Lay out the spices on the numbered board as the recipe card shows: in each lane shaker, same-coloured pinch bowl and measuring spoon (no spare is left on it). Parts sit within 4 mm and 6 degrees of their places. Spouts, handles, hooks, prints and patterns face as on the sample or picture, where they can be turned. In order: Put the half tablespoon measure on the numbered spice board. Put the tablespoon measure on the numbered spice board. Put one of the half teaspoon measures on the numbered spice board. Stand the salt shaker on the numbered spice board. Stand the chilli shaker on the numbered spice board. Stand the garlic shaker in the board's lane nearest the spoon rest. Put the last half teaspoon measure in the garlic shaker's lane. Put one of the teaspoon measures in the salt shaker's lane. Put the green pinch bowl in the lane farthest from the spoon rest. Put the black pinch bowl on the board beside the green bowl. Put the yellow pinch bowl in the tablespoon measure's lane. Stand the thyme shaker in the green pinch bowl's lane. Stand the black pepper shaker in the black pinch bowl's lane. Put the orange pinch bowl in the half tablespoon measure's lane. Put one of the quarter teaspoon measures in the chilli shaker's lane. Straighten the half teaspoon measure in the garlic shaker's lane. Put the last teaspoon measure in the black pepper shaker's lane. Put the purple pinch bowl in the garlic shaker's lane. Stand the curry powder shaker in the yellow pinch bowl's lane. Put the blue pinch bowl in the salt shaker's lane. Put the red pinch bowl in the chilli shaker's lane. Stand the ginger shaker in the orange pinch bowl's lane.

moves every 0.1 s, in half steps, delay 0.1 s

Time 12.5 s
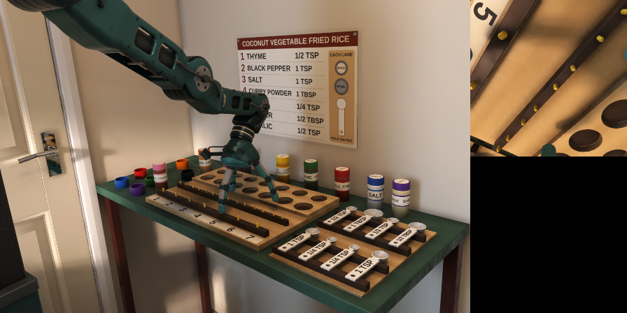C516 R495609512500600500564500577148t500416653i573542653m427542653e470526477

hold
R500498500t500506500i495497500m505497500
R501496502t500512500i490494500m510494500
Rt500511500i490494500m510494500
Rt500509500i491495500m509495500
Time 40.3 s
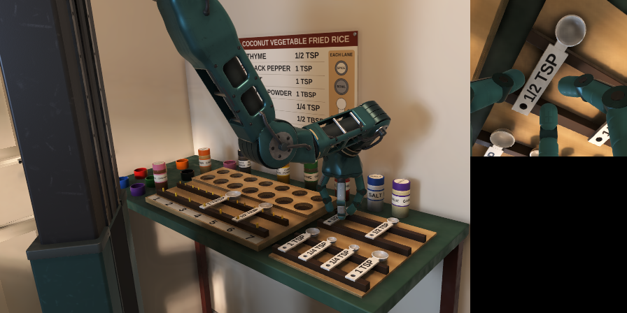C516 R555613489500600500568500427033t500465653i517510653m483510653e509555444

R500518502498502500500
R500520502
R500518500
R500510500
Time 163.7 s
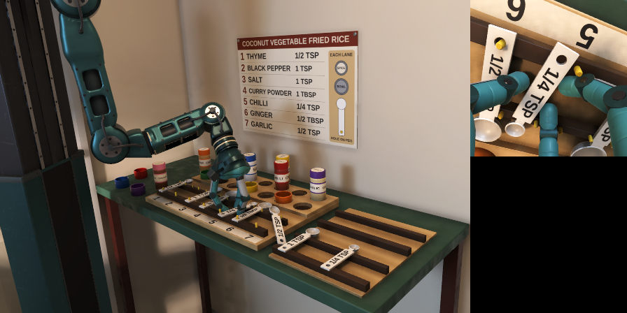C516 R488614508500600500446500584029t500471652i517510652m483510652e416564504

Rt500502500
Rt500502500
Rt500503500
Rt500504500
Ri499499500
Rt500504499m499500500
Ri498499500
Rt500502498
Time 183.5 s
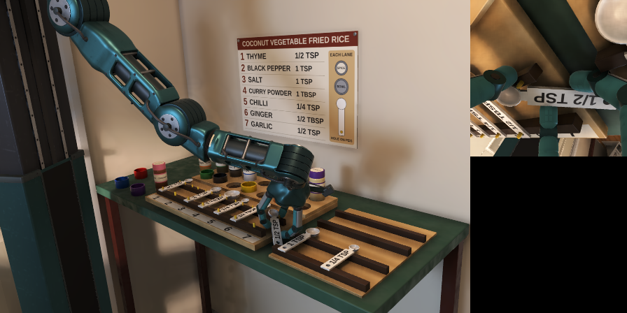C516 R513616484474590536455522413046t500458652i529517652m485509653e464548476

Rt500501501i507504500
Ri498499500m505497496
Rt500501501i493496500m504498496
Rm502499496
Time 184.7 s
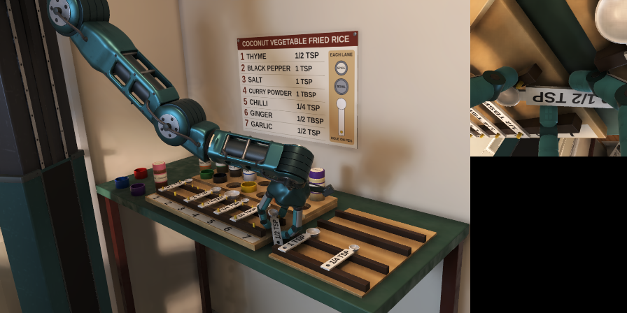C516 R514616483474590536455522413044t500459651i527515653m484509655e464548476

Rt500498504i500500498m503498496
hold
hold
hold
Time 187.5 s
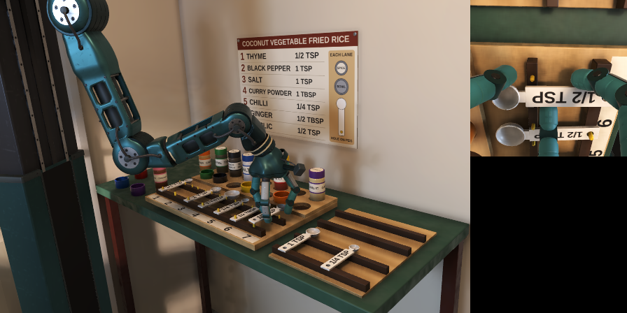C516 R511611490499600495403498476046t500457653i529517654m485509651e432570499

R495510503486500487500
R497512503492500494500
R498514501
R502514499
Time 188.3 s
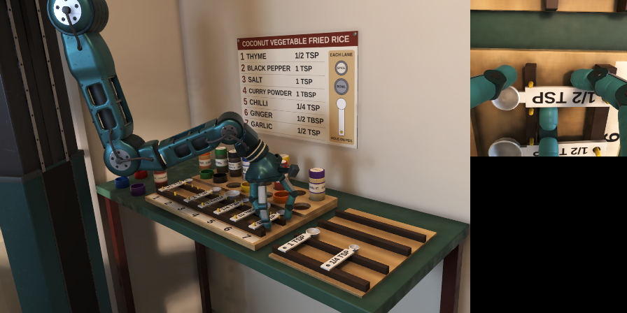C516 R511615490506599486403502476046t500457653i529517654m485509651e426571501

Rt500484499i503502500m491505498
Rt500476498i505503500
Rt500476498m492505498
Rt500498500i501501499m495503502
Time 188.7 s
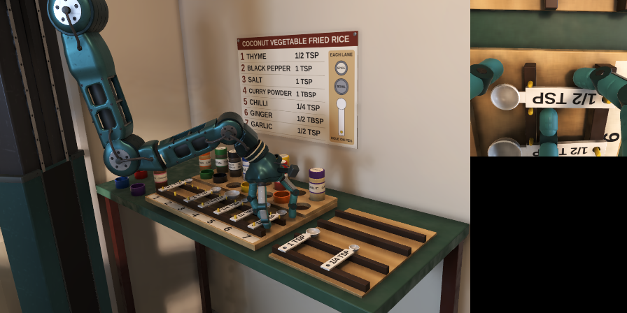C516 R511615490506599486403502476065t500439652i532518654m479512649e426571501

Rt500510501m499500503
Rt500513501i499499499m501499503
hold
Rt500503500i500500499m502499501
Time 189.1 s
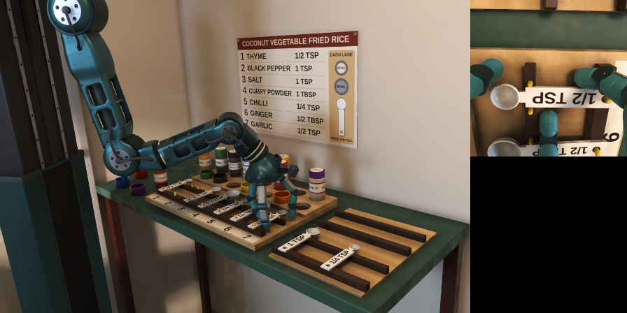C516 R511615490506599486403502476063t500446653i532518653m477514652e426571501

hold
Rt500501500
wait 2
R501500498t500505500i498499500m493504500
Rt500511500
R501494498t500512500i498499500
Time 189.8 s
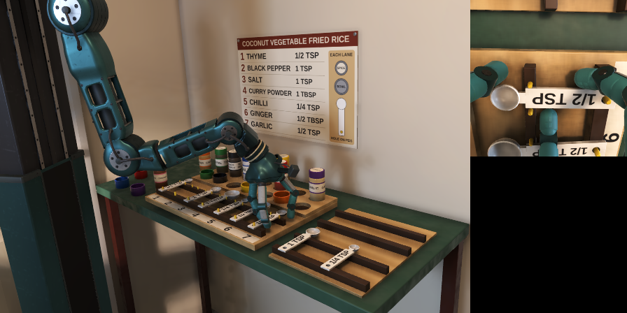C516 R511615490506599486403502476060t500450653i531518652m475514652e426571501

R500488500t500512500m497502500
R500480500t500503499i495497499m503498499
R502474499499498498500t500511497i483490494m515491494
R502472493500492500500t500504500i500500501m499501500
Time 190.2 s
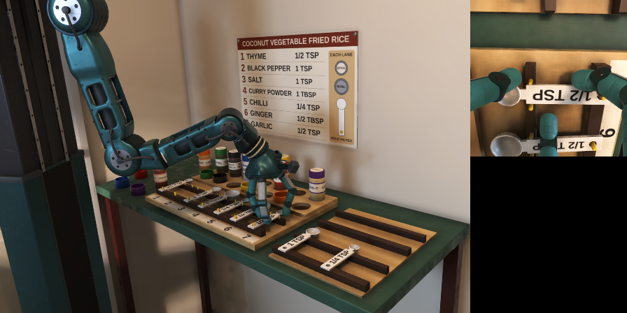C516 R511611490506599486403503476051t500462652i528516652m473516652e426571500

R504474484501482504500t500508499i494497498m506497498
R511478470504466507500t500499502i509505503m491505503
R518482456505450511500t500498501
R521490445505438511500
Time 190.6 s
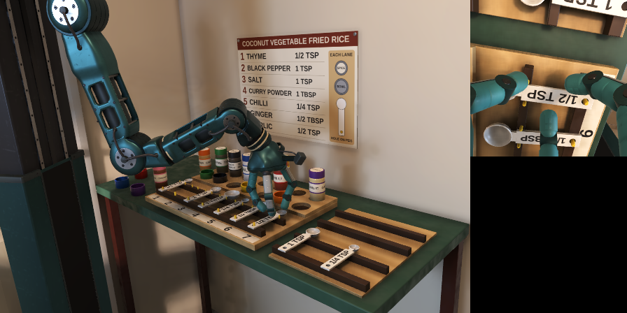C516 R512606485505599488409500458043t500468652i525514651m475514651e431570498

R522496441507432511500
R522502441508430508500
R522508443508432508500
R518516450508440506500
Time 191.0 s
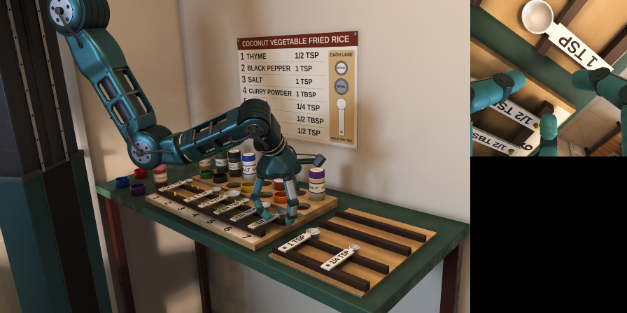C516 R517606473502600496442498419051t500466653i529517653m471517652e445564488

R515524461505452505500
R508528475502470501500
R503526489502486499500
R501516498
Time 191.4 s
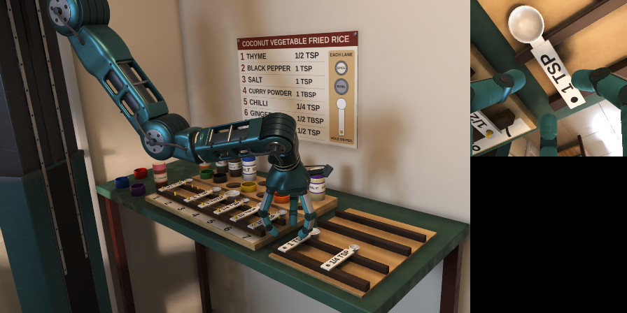C516 R520611466500600500469500405051t500466653i529517653m471517652e455557480

hold
R500500500498500501500
hold
hold
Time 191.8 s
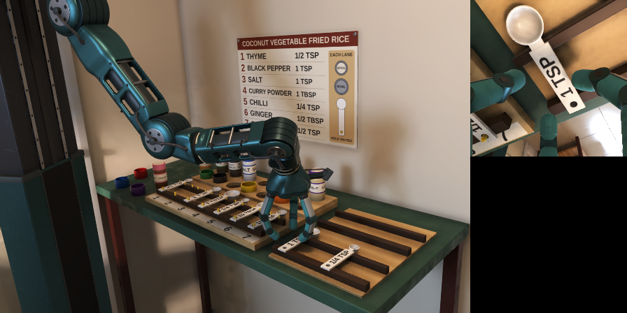C516 R520612466500600500470500405051t500466653i529517653m471517652e456556479

Rt500511500i501501500m509495500
Rt500514500m511494501
Rm511494500
hold
Rt500502500
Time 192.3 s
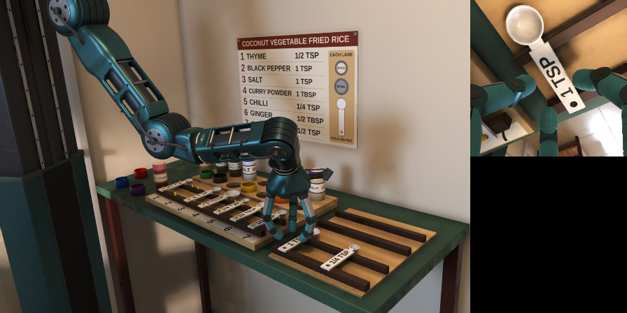C516 R520612466500600500470500405037t500478653i530517653m480512653e456556479

hold
hold
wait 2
R502510499
R504520499
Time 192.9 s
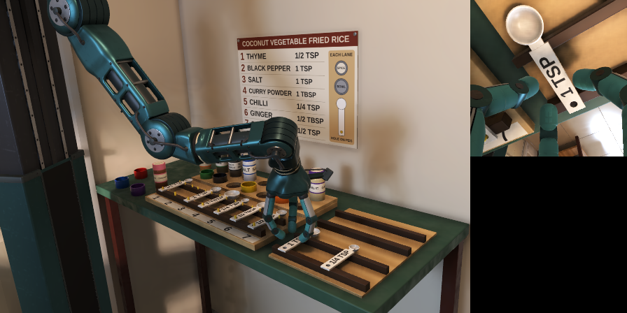C516 R520613466500600500470500405033t500480653i530517653m483510653e456556479

R504522499
R502520499
R500512500
hold
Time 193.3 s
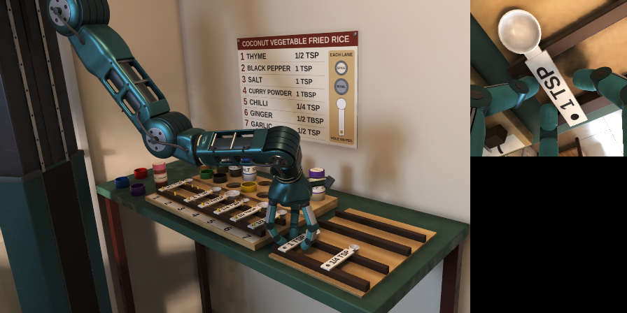C516 R520617465500600500470500405033t500480653i530517653m483510653e456556479

hold
Ri492495500
hold
hold
hold
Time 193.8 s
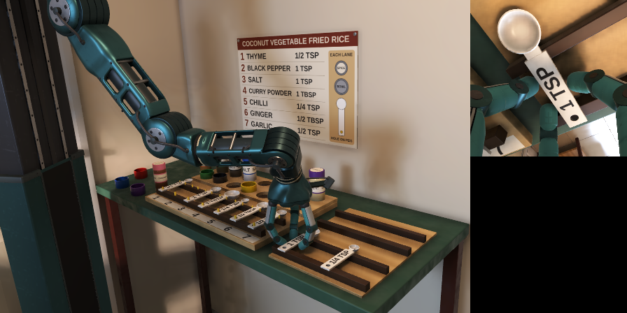C516 R520617465500600500470500405029t500480653i524514653m483510653e456556479

hold
Ri498499499
Ri497498499
hold
Ri496498499
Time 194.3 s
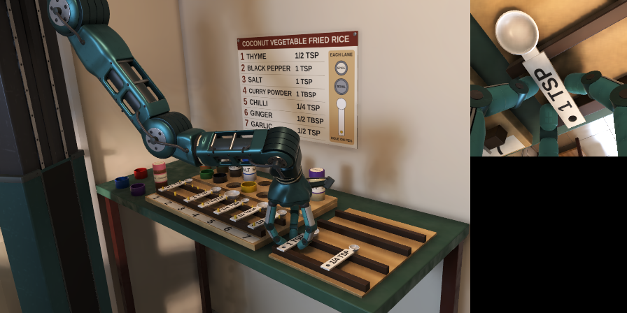C516 R520617465500600500470500405028t500480653i523513653m483510653e456556479

Rm501499500
Rt500501499
Rm502499499
R501498502
R499484502
R495470505
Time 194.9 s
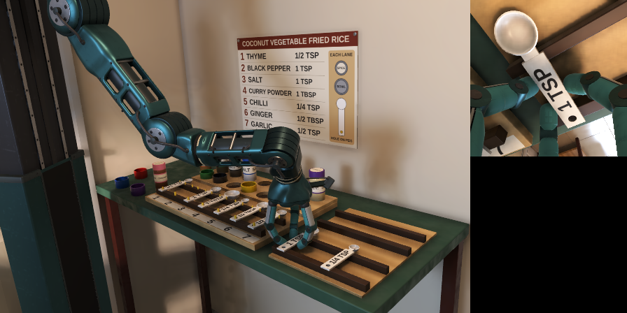C516 R520617465500600499470500405027t500480652i522513653m483510652e456556479

R483460521
R467458542501500502500
R447464565
R433474584
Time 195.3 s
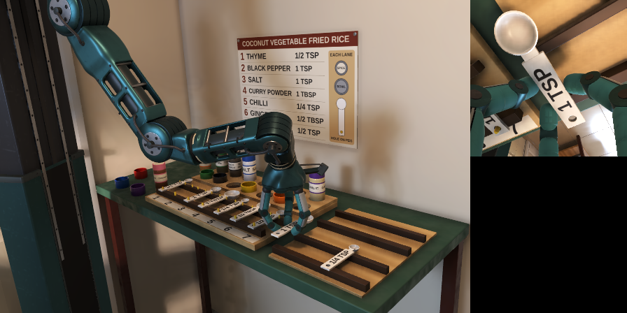C516 R517609470500600500470500405026t500480652i522513653m483510652e452559482

R423482592
R419488595502500501500
R420494597
R422496597
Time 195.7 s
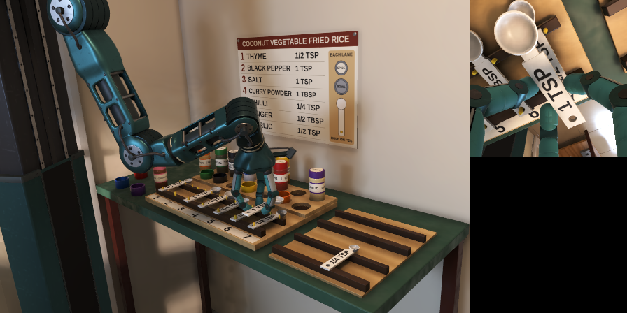C516 R501605489500600500470500405026t500480652i522513653m483510652e436568493

R421496595
R421496595
R421498595
R421498595
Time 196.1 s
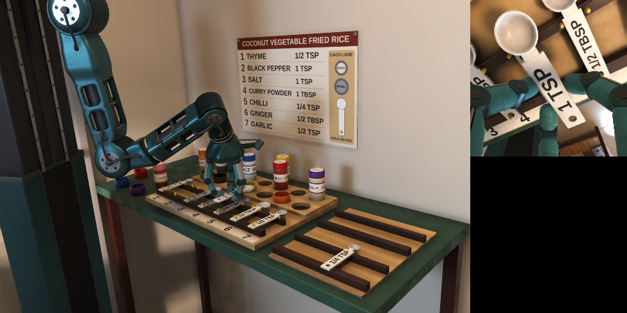C516 R483604511499600500470500405026t500480652i522513653m483510652e418572501

R421498595
R421500595502502501500
R425504592
R427508587
